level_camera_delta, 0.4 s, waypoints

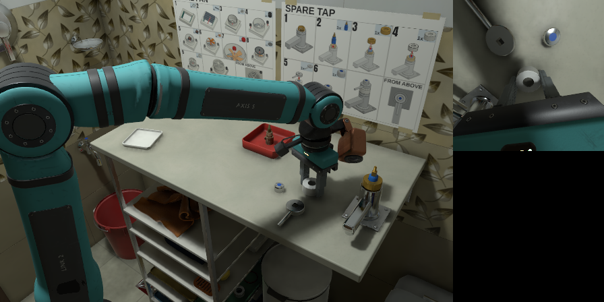R 169 610 719, 0 100 0, -50 0 87, 44. Camera 629, -4 56 83, 100 7 0

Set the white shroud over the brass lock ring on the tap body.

R503438498500501501496
